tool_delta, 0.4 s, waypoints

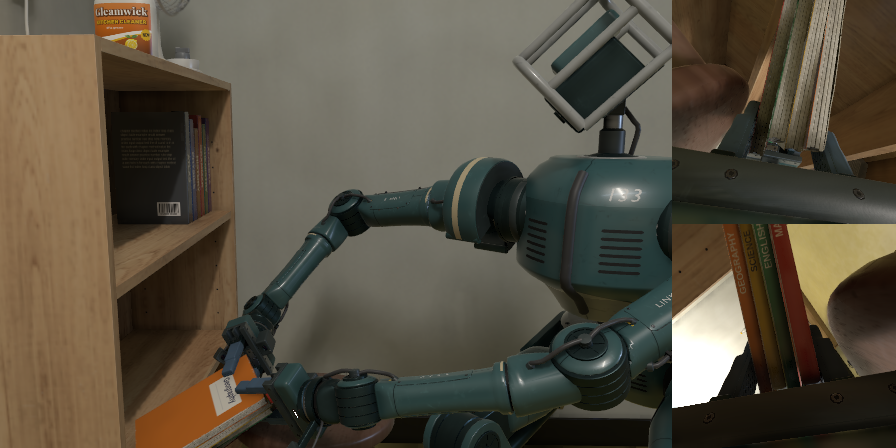R -169 425 960, -9 27 -96, 41 88 22, 47. L -132 426 888, -78 27 56, -44 -88 -19, 49. Camera 528, 0 16 99, 100 0 0

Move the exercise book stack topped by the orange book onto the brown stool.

R499500500500499501486 L500501500500500500484
